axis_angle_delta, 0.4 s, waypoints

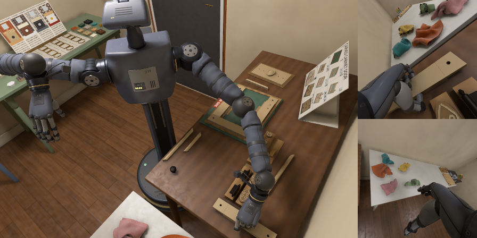R 402 -300 451, 0 0 -100, 100 0 0, 96, tips 15 -12 123, 21 106 124, 4 106 125, -13 107 122, -28 104 102. L 678 313 11, 0 0 -100, -70 71 0, 27, tips 16 -18 107, 16 -77 108, 6 -43 65, -10 -40 58, -21 -40 53. Base. Camera 1039 119 1052, -69 1 -72, 13 99 -11

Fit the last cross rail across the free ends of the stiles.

right position: -0.1 0.0 0.0; rotation: -0.17 -0.98 -0.07 0.1; thumb: 0.0 0.0 0.0
left position: -3.7 1.9 5.1; rotation: 0.01 0.00 -1.00 9.2; gripper: 1.2; thumb: 0.1 -1.6 -0.5; index: 0.3 1.7 -0.7; middle: 0.0 -0.1 -0.2; ring: -0.1 -0.1 -0.1; little: 0.0 -0.1 -0.2
